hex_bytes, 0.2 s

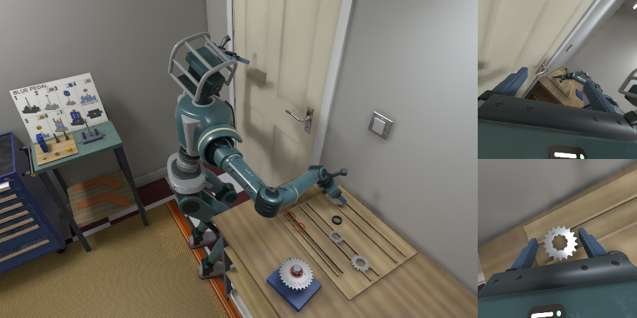R 433 1009 921, 61 77 17, 27 0 -96, 79. L 5 654 1525, 79 7 -61, -53 -42 -74, 110. Base. Camera 1063, -1 66 75, 100 1 0

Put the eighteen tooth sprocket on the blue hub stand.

7A07FE878800800800482800800800800800800000800800800
